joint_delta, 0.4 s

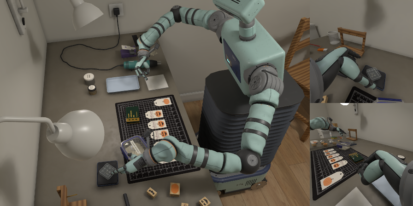R joints 53 72 -46 108 127 -37 16, 513 -136 87, -27 68 -68, 88 47 11, 0, tips 18 37 68, 14 40 105, 5 36 62. L joints 45 59 -15 90 57 -56 102, 701 354 115, 52 -56 -65, -73 -68 0, 60, tips 13 11 103, 13 -86 105, 5 -36 62. Torso joints 139. Camera 698 953 1055, -14 -68 -72, -98 21 0

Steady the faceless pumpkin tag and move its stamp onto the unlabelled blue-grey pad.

done
